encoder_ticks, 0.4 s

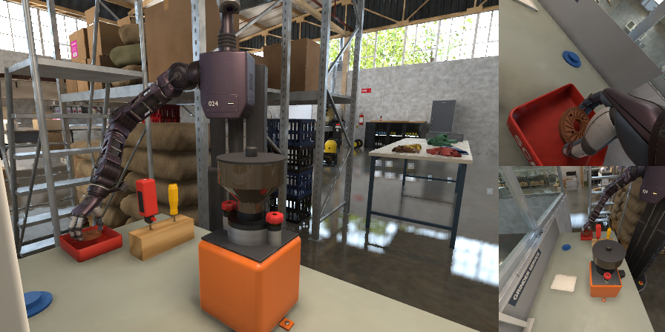R joints -5 62 -39 95 7 -32 70, 369 -360 50, 0 0 -100, 98 -17 0, 58, tips 13 3 105, 20 74 106, 5 75 105, -8 36 47, -18 35 43. Torso joints 783. Base. Camera 1028 297 409, -96 -21 -18, -22 98 0
1994,2755,1608,3131,2133,1688,2841,58,13,3,105,20,74,106,5,75,105,-8,36,47,-18,35,43,783,0,0,2048

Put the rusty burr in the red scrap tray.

2007,2690,1601,3038,2103,1733,2822,44,13,17,105,19,65,106,5,70,105,-8,35,48,-18,35,43,783,0,0,2048
